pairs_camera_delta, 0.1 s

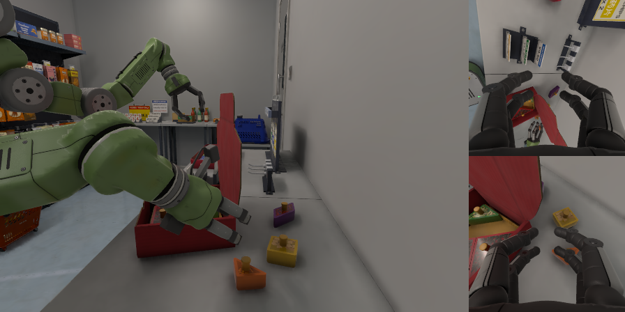R -10 124 464, 51 51 70, 74 17 -65, 24, tips 18 -20 146, 18 20 146, -18 20 146, -18 -20 146. L -147 -159 928, 51 85 9, 85 -52 6, 46, tips 18 31 146, 18 -31 146, -18 -31 146, -18 31 146. Base. Camera 1083, 1 -97 -23

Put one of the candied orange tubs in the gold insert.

R: position x=+29 y=+13 z=-21 rotation rx=-0.5 ry=-2.7 rz=-0.5 grip=+1 thumb thumb_x=+0 thumb_y=+0 thumb_z=+0 index index_x=+0 index_y=+0 index_z=+0 middle middle_x=+0 middle_y=+0 middle_z=+0 ring ring_x=+0 ring_y=+0 ring_z=+0 | L: position x=+0 y=+0 z=+0 thumb thumb_x=+0 thumb_y=+0 thumb_z=+0 index index_x=+0 index_y=+1 index_z=+0 middle middle_x=+0 middle_y=+1 middle_z=+0 ring ring_x=+0 ring_y=-1 ring_z=+0 | base forward=+0 left=+0 turn_left=+0.0
